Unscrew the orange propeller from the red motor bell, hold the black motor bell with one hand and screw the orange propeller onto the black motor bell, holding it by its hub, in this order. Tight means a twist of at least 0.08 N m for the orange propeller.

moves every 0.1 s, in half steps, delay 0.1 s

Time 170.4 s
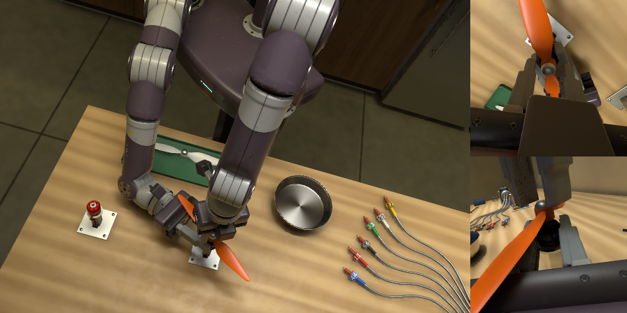C558 R527713325578487439439499421028e485665400 L525708328500600500411501455032e537591362

L501518502498448501500
L499512503498476501500
hold
hold
L502498503500500500468
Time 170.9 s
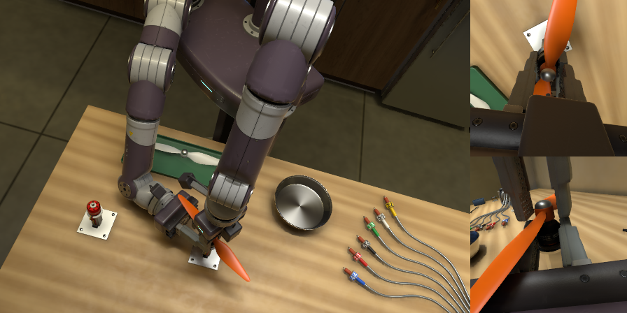C558 R527713325578487439439499421028e485665400 L525710328500600500424500435032e536592360

hold
hold
hold
L499498503500508500500
L499498503500546500500
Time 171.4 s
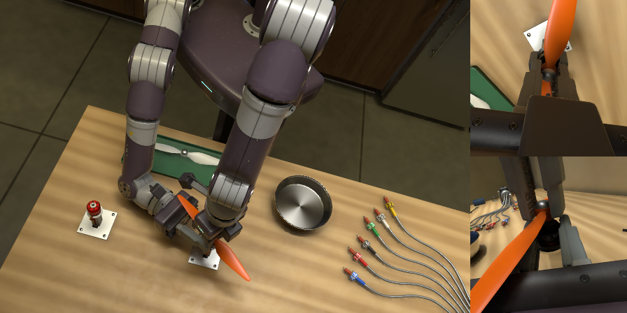C558 R527713325578487439438499421028e485665400 L525710328500600500423500436019e537592360

L499498503500588500500
L499498503500608500500
L499498503500610500500
L499498503500610500500
L499498503500612500500
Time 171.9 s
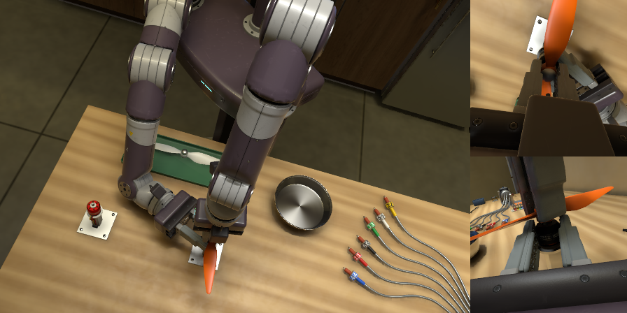C558 R527713325578487439438499421028e485665400 L525710328500600500403500524019e536592360

L499498503500612500500
L499498503500610500500
L499500503500610500500
L499500503500610500500
L499500503500610500500
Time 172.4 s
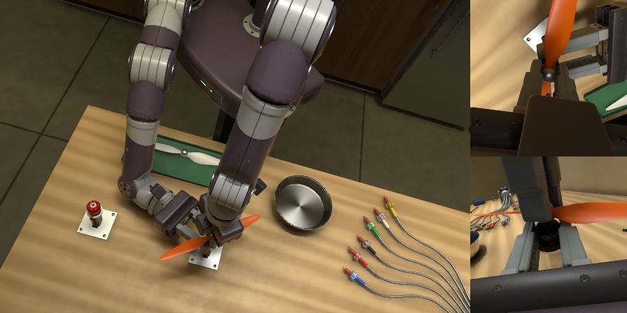C558 R527713325578487439439499421028e485665400 L525710328500600500472500596019e537592360

L499500503500612500500
L499500503500612500500
L499500503500608500500
L499500503500594500500
L499500503500576500513
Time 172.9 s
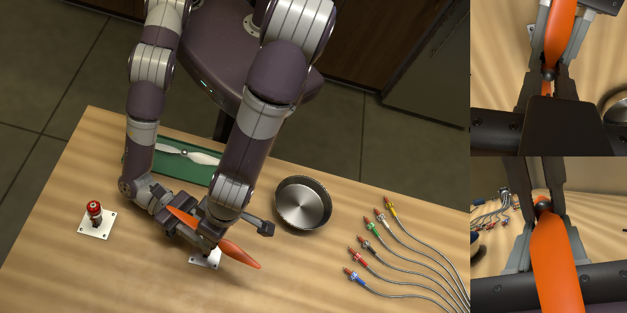C558 R527713325578487439438499421028e485665400 L525710328500600500565500576019e537592360

L500500504500546500500
L499498503
hold
L501496502500496500500
L501486502500482500500
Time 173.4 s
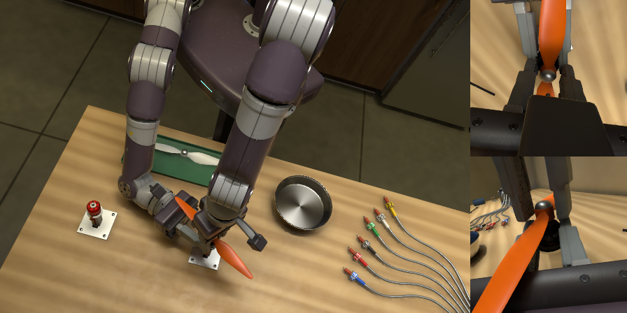C558 R527713325578487439438499421028e485665400 L525710328500600501579500561032e536592360

L501478502498464501500
L501482502498432501500
L499490503500404500500
L499496503502392499500
Re502500499 L501498502500390500500e498496492
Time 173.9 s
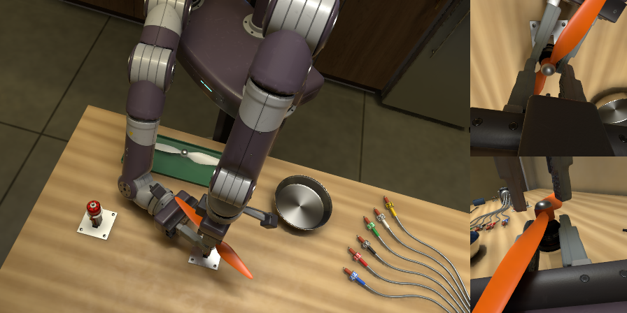C558 R527713325578487439439499421028e485665400 L525707328500600500522500597032e537590363

L502498503500388500500
L500498504500388500500
L499498503500388500500
L501498502500390500500
L501498502501390502500
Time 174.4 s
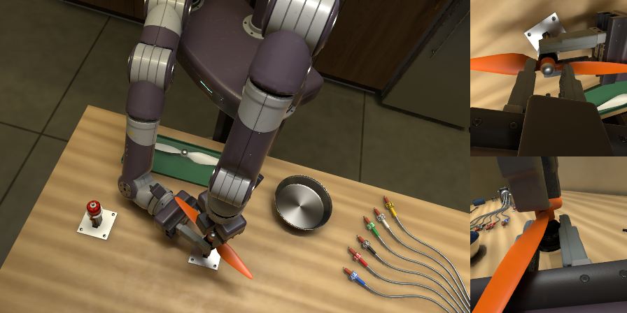C558 R527713325578487439438499421028e485665400 L525707328500600500427500568032e537590362

L499498503501388502500
L499498503500388500500
L501498502500390500500
L501500502500390500500
L500504504500394500500
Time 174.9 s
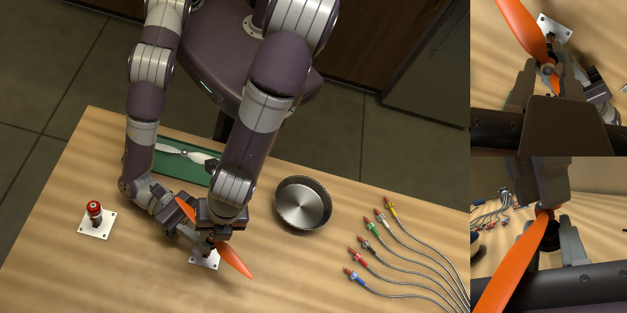C558 R527713325578487439438499421028e485665400 L525707328500600500404500471032e537590362

L500512504500418500500
L501518502500448500500
L500512500498476501500
hold
L500498504500500500500
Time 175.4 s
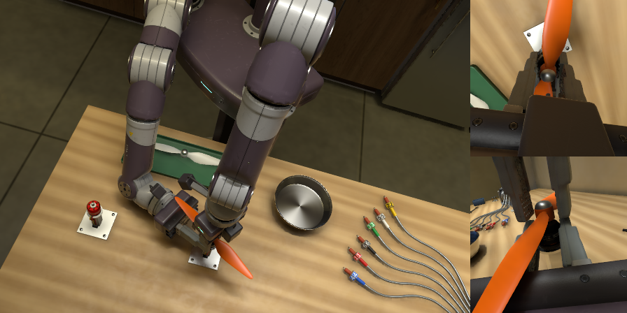C558 R527713325578487439438499421028e485665400 L525710328500600500426500433032e536592360

L499498503500500500468
hold
L501498502
hold
L501498502500508500500
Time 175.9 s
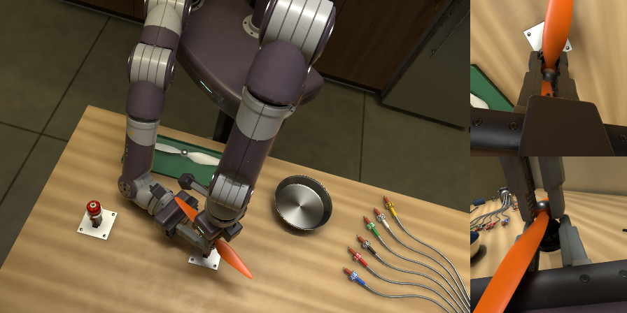C558 R527713325578487439438499421028e485665400 L525710328500600500426500433019e536592360

L501498502500546500500
L501498502500588500500
L501498502500608500500
L501498502498610501500
L501498502498610501500
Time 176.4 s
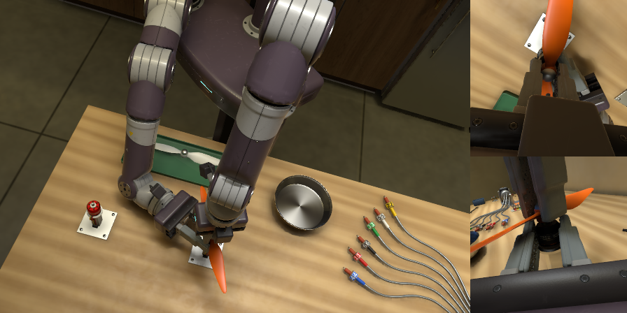C558 R527713325578487439438499421028e485665400 L525711328500600500400500502019e536592360

L499498503500610500500
L499498503500612500500
L499498503500612500500
L499498503500610500500
L499498503498610501500
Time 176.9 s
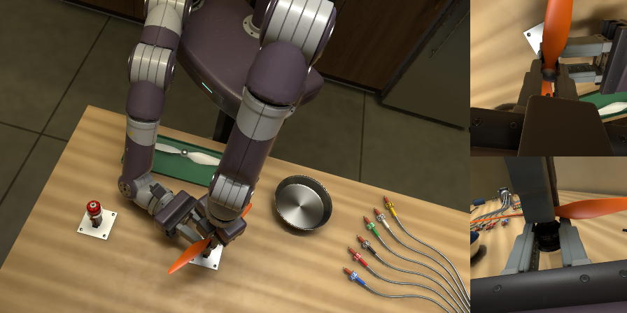C558 R527713325578487439438499421028e485665400 L525711328500600501443499582019e536592360

L499498503498610501500
L499498503500612500500
L499498503500612500500
L499498503500608500500
L499498503500594500500
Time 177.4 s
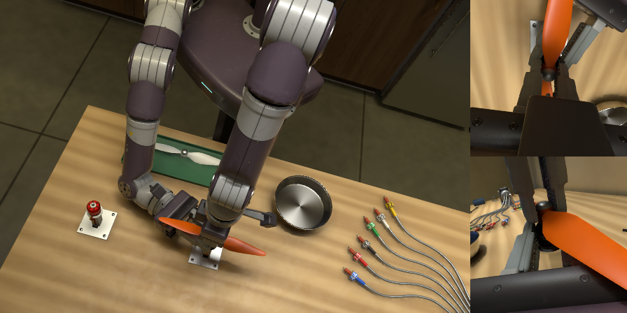C558 R527713325578487439438499421028e485665400 L525711328500600501551499586019e536592360

L499498503498576501513
L500498504498546501500
L500498504500516500500
hold
hold
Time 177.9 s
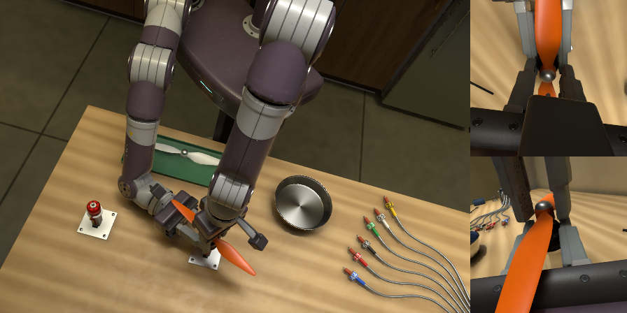C558 R527713325578487439439499421028e485665400 L525711328500600500578500562032e536592360

hold
L499486503500484500500
L501476502498462501500
L501480502498434501500
L501492502500410500500
L499496503502398499500
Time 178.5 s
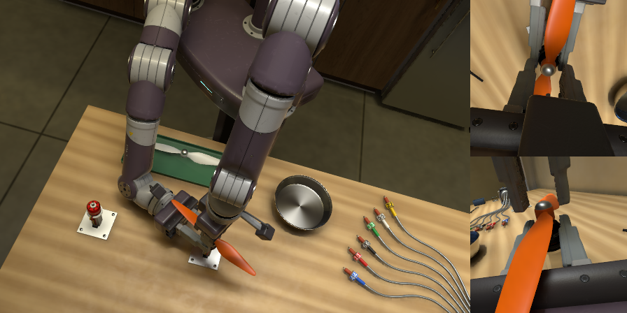C558 R527713325578487439439499421028e485665400 L525707328499600499551501586032e537590362

L500498504500396500500
L500498504500396500500
L501498502501396502500
L501498502501396502500
L501498502500396500500
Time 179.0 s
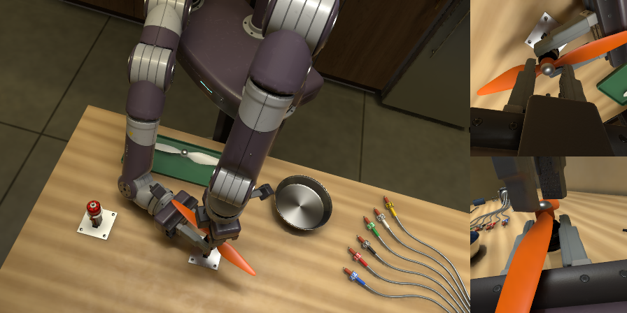C558 R527713325578487439439499421028e485665400 L525707328500600500457500590032e537590363

L499498503500396500500
L499498503500396500500
L499498503500396500500
L501498502500396500500
L501498502498396501500
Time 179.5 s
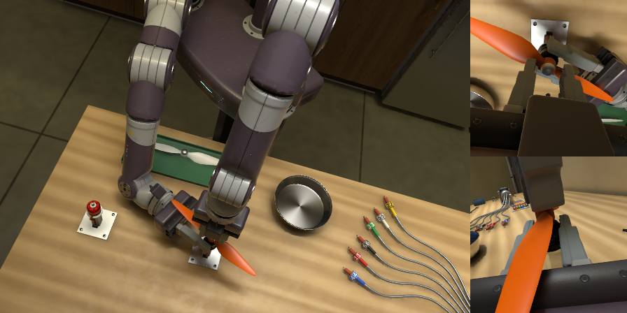C558 R527713325578487439438499421028e485665400 L525707328500600500401500514032e537591363

Re500502500 L501498502498396501500e499496494
L499498503501396502500
L499504503501400502500
L500512504500424500500
L502518503500450500500
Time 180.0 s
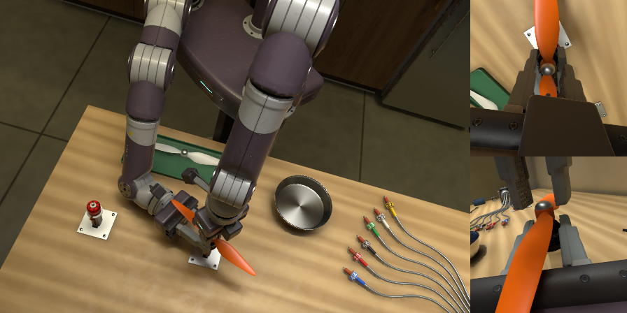C558 R527713325578487439438499421028e485665400 L525708328500600500425500434032e537590362

L501512502498476501500
hold
L499498503500500500500
L499498503500500500468
hold
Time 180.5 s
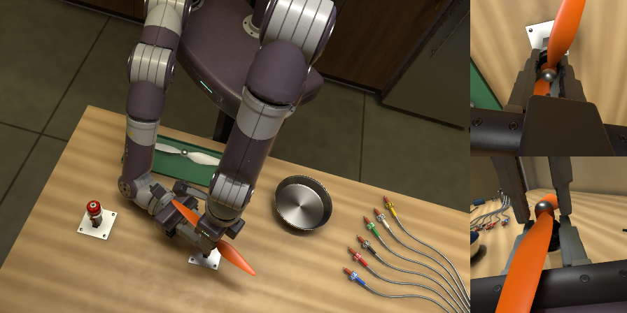C558 R527713325578487439438499421028e485665400 L525710328500600500443500418032e536592360

hold
hold
L501498502500508500500
L501498502500546500500
L501498502500586500500
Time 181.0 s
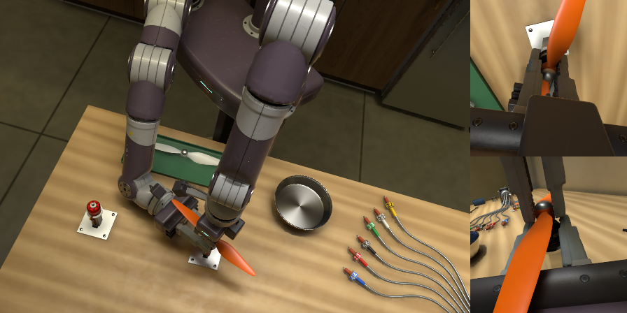C558 R527713325578487439438499421028e485665400 L525711328500600500437500422019e536592360

L501498502499604498500
L501498502499606498500
L501498502500608500500
L501498502500608500500
L499498503499608498500
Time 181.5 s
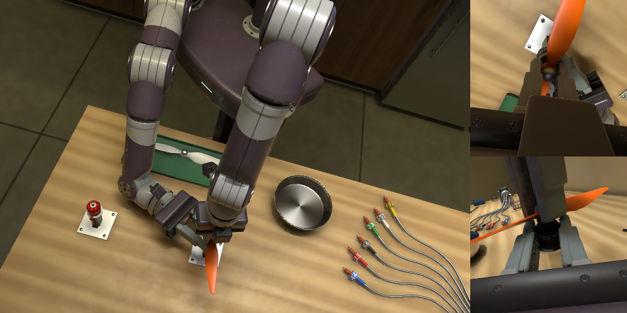C558 R527713325578487439438499421028e485665400 L525711328499600500400499508019e536592360

L499498503499608498500
L499498503500608500500
L499498503500608500500
L499498503499608498500
L499498503500608500500
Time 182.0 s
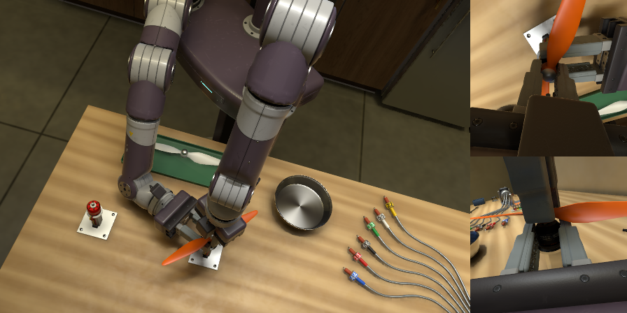C558 R527713325578487439438499421028e485665400 L525711328500600500454500589019e536592360

L499498503500608500500
L499498503498608501500
L499498503498608501500
L499500503500608500500
L499500503500608500500
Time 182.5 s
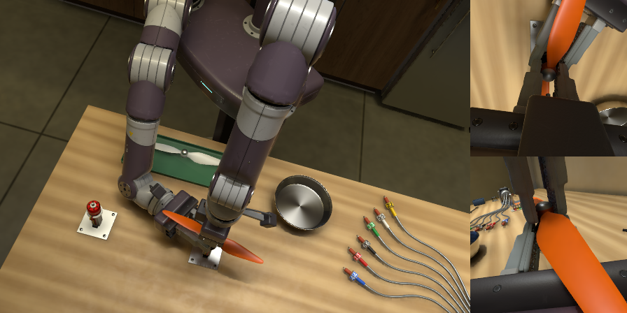C558 R527713325578487439438499421028e485665400 L525711328500600500542500591019e536592360

L499500503498604501500
L499500503498586501500
L500498504500562500500
L500498504500534500500
hold
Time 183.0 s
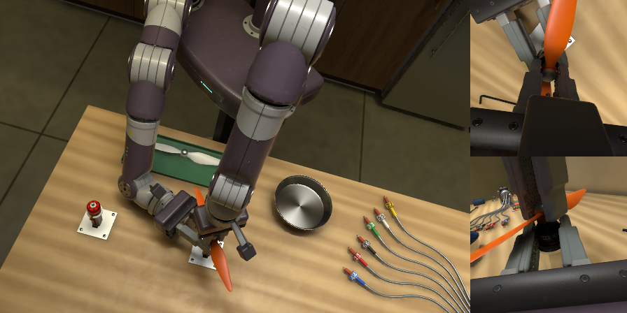C558 R527713325578488439438499421028e485665400 L525711328500600500597500526020e536592360

hold
R501498502502500499511 L501498502500500500531
hold
hold
hold
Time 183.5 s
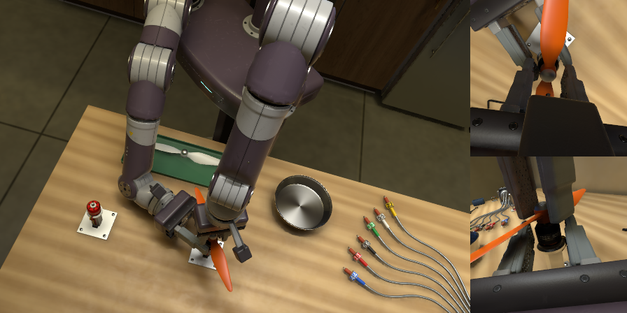C558 R527713324578488439438500421039e486665400 L525711328500600500597500524050e536592360

L500496504498500501510
R499498505 L500490504
R495498507 L500480504
R488498512 L500468504
R481498518 L502458508
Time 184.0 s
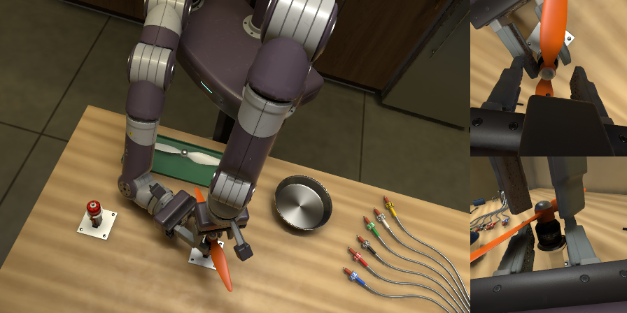C558 R526713325578488439438500421039e485665400 L525709328499600500597501524060e537591362

R468500528 L505452513
R458500539 L506448518
R445498548 L506448522
R434498554497500499521 L508450525
R427498561 L510452529
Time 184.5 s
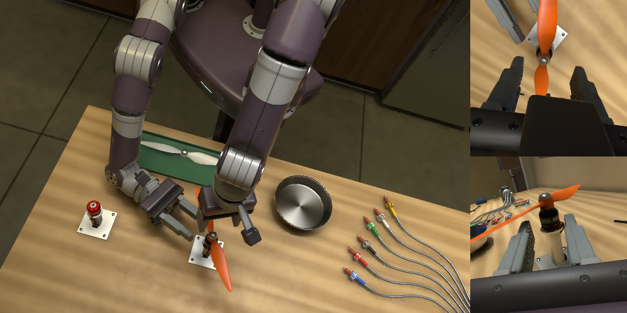C558 R516714333578488438438500422039e477661401 L526696331499600499597501524060e541584372

R424498565 L510454529
R434496554 L509464523
R452498542 L508476518
R474496522 L504486511502500499500
hold
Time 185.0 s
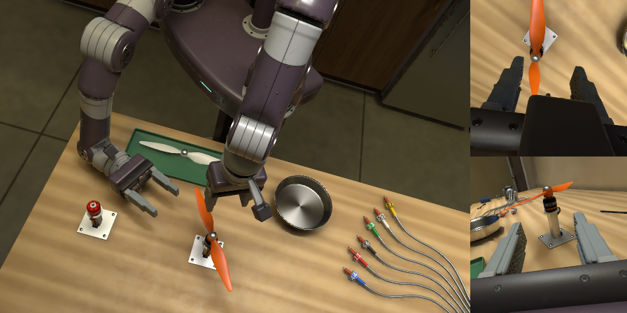C558 R498714347578487438438500422060e463658406 L528686337499600499597501524060e545579383

hold
hold
hold
R500498504
hold
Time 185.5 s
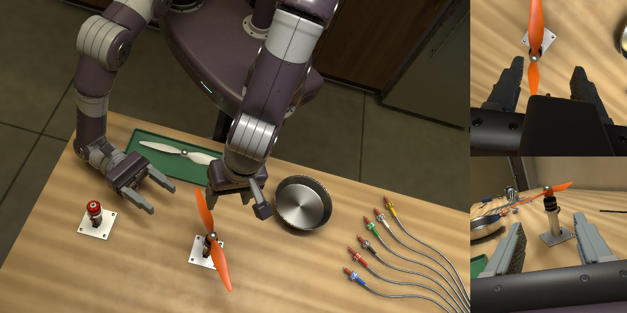C558 R497714348578487439438499421060e462658406 L528686337500600500597500524060e545579383

R499500505
hold
R499498503
hold
L501498502
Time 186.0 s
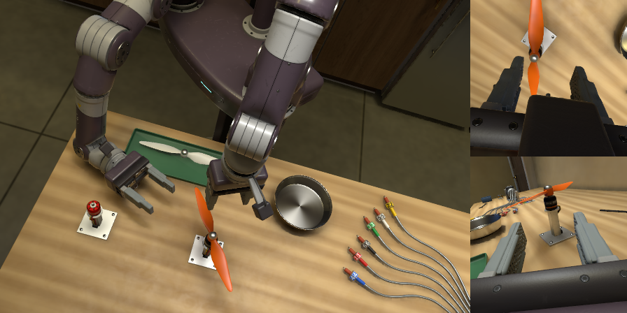C558 R497714348578487439438499421060e461658406 L528686337500600500597500524060e545579383

hold
hold
hold
hold
hold
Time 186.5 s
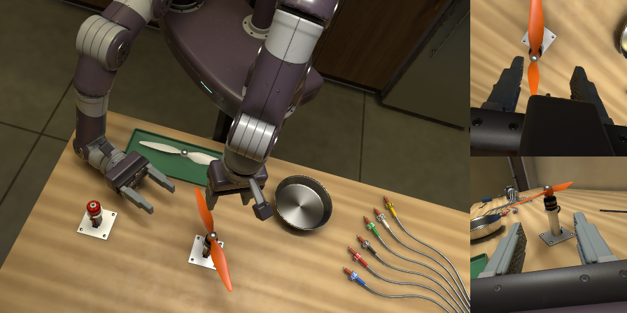C558 R497714348578487439438499421060e461658406 L528686337500600500597500524060e545579383

done
